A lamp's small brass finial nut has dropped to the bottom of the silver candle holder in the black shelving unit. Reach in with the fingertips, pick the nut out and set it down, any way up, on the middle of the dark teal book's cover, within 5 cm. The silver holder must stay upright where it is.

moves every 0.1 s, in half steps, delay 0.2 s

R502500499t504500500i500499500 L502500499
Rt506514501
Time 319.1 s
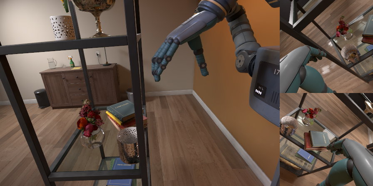C521 R544526411500600500400500503096t515488623i521606624m504606625r487607622l472604602e618488456 L524525345500600500600500497096t515512623i521394624m504394625r487393622l472396602e565500282

Rt504517502i501485504
Rt502519501i502482504
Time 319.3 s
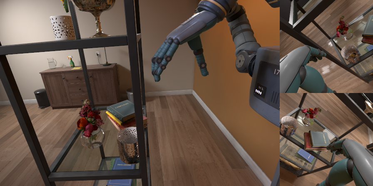C521 R544526411500600500400500503096t518491624i521604624m504606625r487607622l472604602e618488456 L524525345500600500600500497096t515512623i521394624m504394625r487393622l472396602e565500282

Rt501512500i502481503
R504498499i501481502
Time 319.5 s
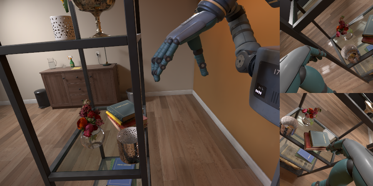C521 R544526411500600500400500503086t520502625i522598627m504606625r487607622l472604602e618488456 L524525345500600500600500497096t515512623i521394624m504394625r487393622l472396602e565500282

Ri499481500
Rt500501500i499482499
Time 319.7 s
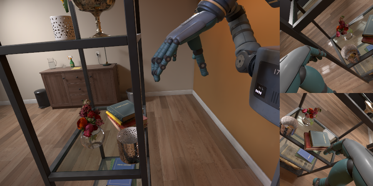C521 R544526411500600500400500503072t521509625i523585628m504606625r487607622l472604602e618488456 L524525345500600500600500497096t515512623i521394624m504394625r487393622l472396602e565500282

Ri498482498
Ri499485497
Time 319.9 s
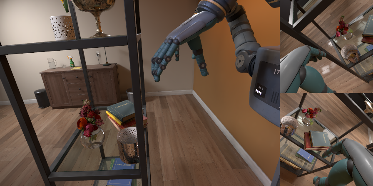C521 R544526411500600500400500503064t521511625i523573629m504606625r487607622l472604602e618488456 L524525345500600500600500497096t515512623i521394624m504394625r487393622l472396602e565500282

hold
hold
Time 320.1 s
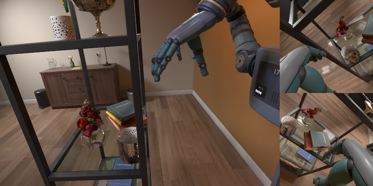C521 R544526411500600500400500503057t521511625i521560627m504606625r487607622l472604602e618488456 L524525345500600500600500497096t515512623i521394624m504394625r487393622l472396602e565500282

hold
hold
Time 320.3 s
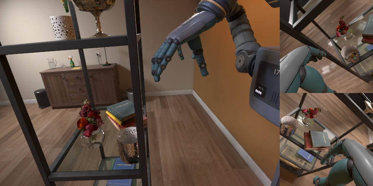C521 R544526411500600500400500503055t521511625i521555626m504606625r487607622l472604602e618488456 L524525345500600500600500497096t515512623i521394624m504394625r487393622l472396602e565500282

hold
R503500498
R505500497
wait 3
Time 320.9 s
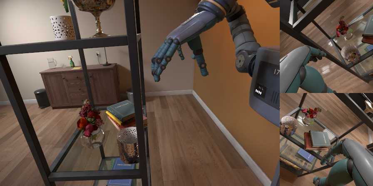C521 R545526411500600500400500503055t521511625i521555626m504606625r487607622l472604602e618488456 L524525345500600500600500497096t515512623i521394624m504394625r487393622l472396602e565500282

R503498501
R503498508498502501500
R503500522497506502500
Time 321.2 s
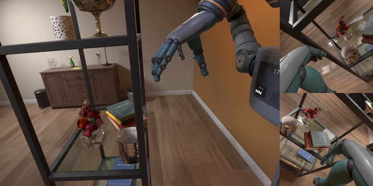C521 R545526411500600500400500503055t521511625i521555626m504606625r487607622l472604602e618488456 L524525345500600500600500497096t515512623i521394624m504394625r487393622l472396602e565500282

R503502537498508504500
R503504548495512503500
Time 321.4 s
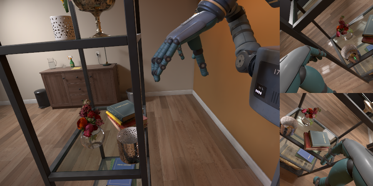C521 R545526413499600498400499505055t521511625i521555626m504606625r487607622l472604602e619490458 L524525345500600500600500497096t515512623i521394624m504394625r487393622l472396602e565500282

R505510554492514503500e516538528
R506516559492514503500e518546531
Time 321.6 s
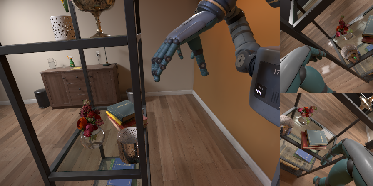C521 R545526417498600497400498508055t521511625i521555626m504606625r487607622l472604602e619492459 L524525345500600500600500497096t515512623i521394624m504394625r487393622l472396602e565500282

R505524562492512503500e513558537
R504534557491512501500e505568540
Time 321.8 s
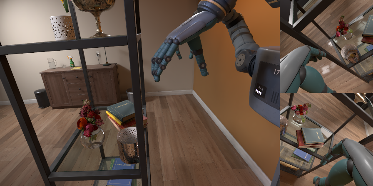C521 R545527423497600494401498514055t521511625i521555626m504606625r487607622l472604602e621496463 L524525345500600500600500497096t515512623i521394624m504394625r487393622l472396602e565500282

R502544549488510501500e497574535
R497552535490506499500e488578532 L503500498
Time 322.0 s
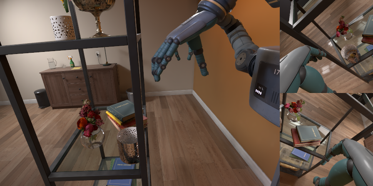C521 R545530430496599490402497519055t521511625i521555626m504606625r487607622l472604602e623503467 L524525345500600500600500497096t515512623i521394624m504394625r487393622l472396602e565500282

R493556519492500498500e476582528
R488558503493496497500e461580521
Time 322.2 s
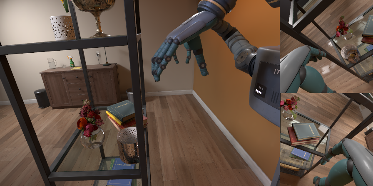C521 R545536435495599486402498522055t521511625i521555626m504606625r487607622l472604602e623512471 L524525345500600500600500497096t515512623i521394624m504394625r487393622l472396602e565500282

R483556485495492496500e448576516
R480552470498488497500e441572506
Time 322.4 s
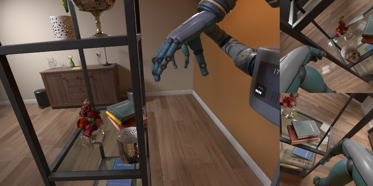C521 R543542437496598482402500521055t521511625i521555626m504606625r487607622l472604602e620521475 L524525345500600500600500497096t515512623i521394624m504394625r487393622l472396602e565500282

R478548457502484499500e432562499 Le498500501
R477540448506482501500e425552492
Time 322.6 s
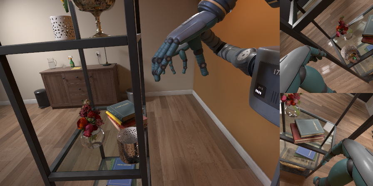C521 R541548434498598480402502518055t521511625i521555626m504606625r487607622l472604602e615530476 L524525345500600500600500497096t515512623i521394624m504394625r487393622l472396602e565500282

R477528441509480503500e421542486
R480520437511478502500e420532481
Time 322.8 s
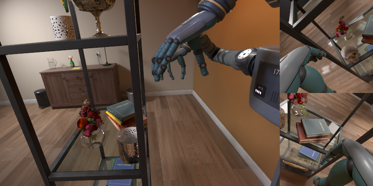C521 R538554429500598481401502511055t521511625i521555626m504606625r487607622l472604602e608537477 L524525345500600500600500497096t515512623i521394624m504394625r487393622l472396602e565500282

R483514439512480504500e427518477
R487508444512482507500e440510478
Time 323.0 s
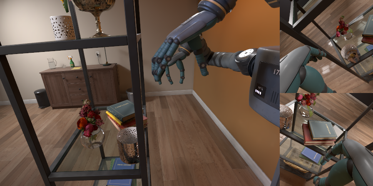C521 R535557423500599485400501503055t521511625i521555626m504606625r487607622l472604602e599542475 L524525345500600500600500497096t515512623i521394624m504394625r487393622l472396602e565500282

R490504449512484507500e447502478
R494502458512486507500
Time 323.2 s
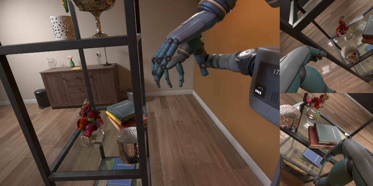C521 R533558417500599490400499496055t521511625i521555626m504606625r487607622l472604602e591544473 L524525345500600500600500497096t515512623i521394624m504394625r487393622l472396602e565500282

R497500466509488506500
R499500477507492503500
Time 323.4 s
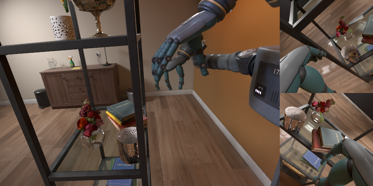C521 R532558412498600494401497489055t521511625i521555626m504606625r487607622l472604602e585544470 L524525345500600500600500497096t515512623i521394624m504394625r487393622l472396602e565499282

R501498487504496502500
hold
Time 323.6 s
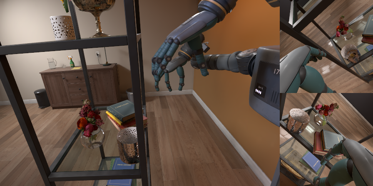C521 R531559408496600498401496485055t521511625i521555626m504606625r487607622l472604602e580544467 L524525345500600500600500497096t515512623i521394624m504394625r487393622l472396602e565499282

hold
R501500497 L503498498
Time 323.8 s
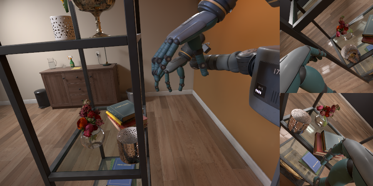C521 R531558408495600499401495484055t521511625i521555626m504606625r487607622l472604602e579544467 L524525345500600500600500497096t515512623i521394624m504394625r487393622l472396602e565499282

R488504486 L508500490
R473508470500498500500 L513500479
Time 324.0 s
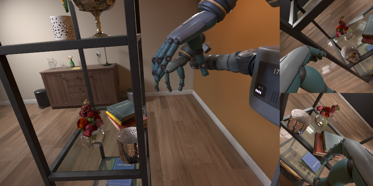C521 R531558408495600498401495484055t521511625i521555626m504606625r487607622l472604602e579544467 L524525345500600500600500497096t515512623i521394624m504394625r487393622l472396602e565499282

R455512453 L519500463
R442516442501496502500 L525500455
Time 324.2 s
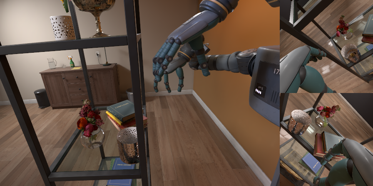C521 R529559406495600498401495484055t521511625i521555626m504606625r487607622l472604602e578545466 L525525344500600500600500497096t515512623i521394624m504394625r487393622l472396602e565500281

R438518436499494503500 L529500450
R437520434499492503500 L528500452
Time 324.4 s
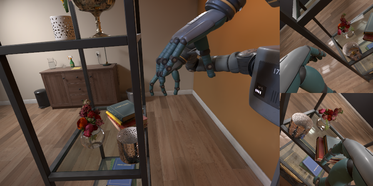C521 R521561399495600498402495482055t521511625i521555626m504606625r487607622l472604602e568547459 L527525338500600500600500497096t515512623i521394624m504394625r487393622l472396602e569502276

R436522432501492504500 L523498463
R434522433499492506500 L516498477
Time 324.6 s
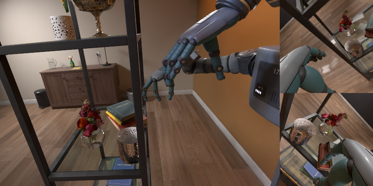C521 R514564391495600498402495479055t521511625i521555626m504606625r487607622l472604602e563548453 L530526332500600500600500497096t515512623i521394624m504394625r487393622l472396602e572504271

R433520436498492504500 L508500490
R433518436498492504500 L503500498
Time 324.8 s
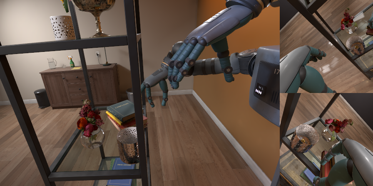C521 R506566383494600498403494476055t521511625i521555626m504606625r487607622l472604602e558549446 L532525329500600500600500497096t515512623i521394624m504394625r487393622l472396602e573505269

R435516438498492504500
R438516440498494504500 L504498502
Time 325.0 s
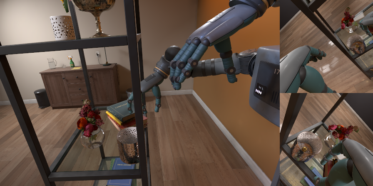C521 R500568378494600498404493474055t521511625i521555626m504606625r487607622l472604602e556549443 L532525329500600500600500497096t515512623i521394624m504394625r487393622l472396602e574505269

R447514449499496503500
R455510458499498503500
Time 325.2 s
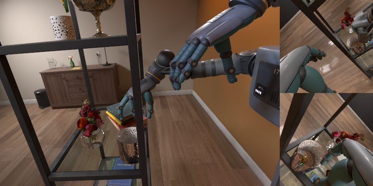C521 R491571369493600497405492471055t521511625i521555626m504606625r487607622l472604602e551549432 L532525329500600500600500497096t515512623i521394624m504394625r487393622l472396602e574505269

R468510471
R482512483
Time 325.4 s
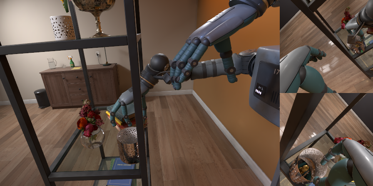C521 R487572365493600498405492470055t521511625i521555626m504606625r487607622l472604602e550548429 L532525329500600500600500497096t515512623i521394624m504394625r487393622l472396602e574505269

R494506494
hold
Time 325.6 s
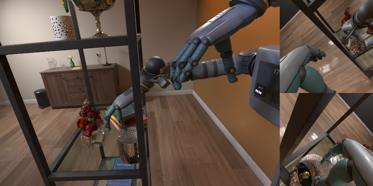C521 R483573362492600497405492470055t521511625i521555626m504606625r487607622l472604602e548548423 L532525329500600500600500497096t515512623i521394624m504394625r487393622l472396602e574505269

hold
R502500503
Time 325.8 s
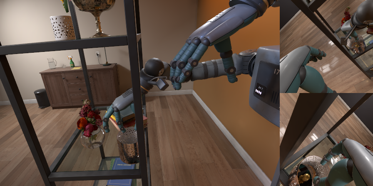C521 R483573362492600497405491470055t521511625i521555626m504606625r487607622l472604602e548548423 L532525329500600500600500497096t515512623i521394624m504394625r487393622l472396602e574505269

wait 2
R502498503 L504500502
R503498505 L505498504
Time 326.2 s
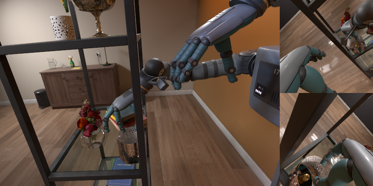C521 R483574362492600497405491470055t521511625i521555626m504606625r487607622l472604602e548548423 L532525329500600500600500497096t515512623i521394624m504394625r487393622l472396602e574505269

hold
hold
hold
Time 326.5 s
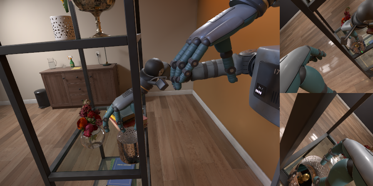C521 R483573362492600497405491470055t521511625i521555626m504606625r487607622l472604602e548548423 L532525329500600500600500497096t515512623i521394624m504394625r487393622l472396602e574505269

R501514502500498500500
R502530503
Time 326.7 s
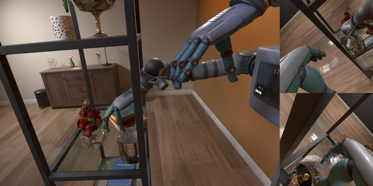C521 R483573362492600497405491470055t521511625i521555626m504606625r487607622l472604602e548548423 L532525329500600500600500497096t515512623i521394624m504394625r487393622l472396602e574505269

R504542502
R504546502
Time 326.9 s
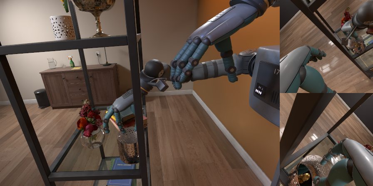C521 R483577362492600497405492469055t521511625i521555626m504606625r487607622l472604602e549550424 L532525329500600500600500497096t515512623i521394624m504394625r487393622l472396602e574505269

R504548502
R504546502
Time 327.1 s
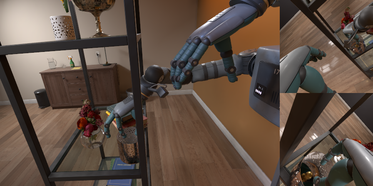C521 R483581362492600497405492469055t521511625i521555626m504606625r487607622l472604602e549551424 L532525329500600500600500497096t515512623i521394624m504394625r487393622l472396602e574505269

R501538502
R501532502
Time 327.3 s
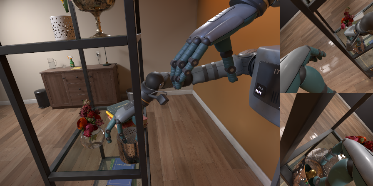C521 R483587362492600497405491469055t521511625i521555626m504606625r487607622l472604602e550555425 L532525329500600500600500497096t515512623i521394624m504394625r487393622l472396602e574505269

R504528502
R504522502e505520497
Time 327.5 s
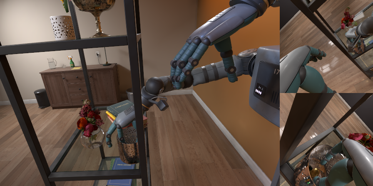C521 R483590362492600497405492469055t521511625i521555626m504606625r487607622l472604602e550556425 L532525329500600500600500497096t515512623i521394624m504394625r487393622l472396602e574505269

R502516503
R501510502
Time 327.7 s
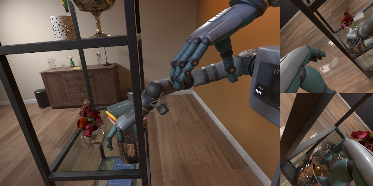C521 R483593362492600497405491469055t521511625i521555626m504606625r487607622l472604602e551557425 L532525329500600500600500497096t515512623i521394624m504394625r487393622l472396602e574505269

R503506501
hold
